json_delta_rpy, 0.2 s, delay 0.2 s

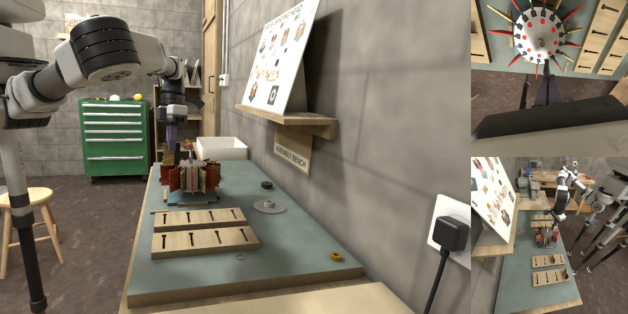R 583 90 197, -4 -15 -99, 44 -89 12, 2. Base. Camera 632 -762 377, 17 96 -24, 99 -16 3

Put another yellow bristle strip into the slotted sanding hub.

{"arm": {"position": {"x": -0.9, "y": -0.1, "z": -3.1}, "rotation": {"roll": 2.3, "pitch": -0.8, "yaw": 0.4}, "grip": 0.00}}
